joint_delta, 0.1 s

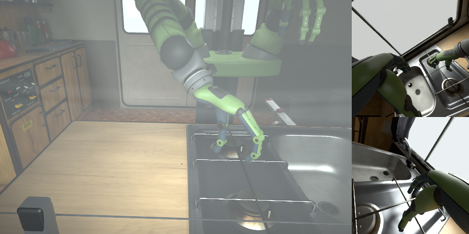R joints 12 68 24 58 2 25 -61, 866 -110 863, 13 19 -97, 69 68 22, 74, tips 15 -2 145, 23 87 144, 6 87 144. L joints -34 38 -15 83 -37 36 43, 729 29 1098, 0 0 -100, -100 0 0, 118, tips 15 27 141, 23 -110 144, 6 -110 144. Torso joints 479. Camera 1331 -226 1146, -91 -2 -40, -3 100 2

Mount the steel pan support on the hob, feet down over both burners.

R503418498592506485525529t501485500i500517500m500517500
